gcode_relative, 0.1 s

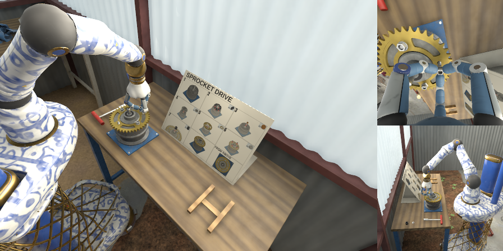R 289 -313 129, 1 0 -100, 20 -98 0, 12, tips 0 -14 132, 12 7 132, -12 7 132. Base. Camera -366 -582 756, 69 6 -72, 16 -99 7

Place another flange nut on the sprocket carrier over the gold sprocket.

G91 G1 X1.1 Y1.4 Z-2.6 A0.0 B0.0 C0.0 S0.0
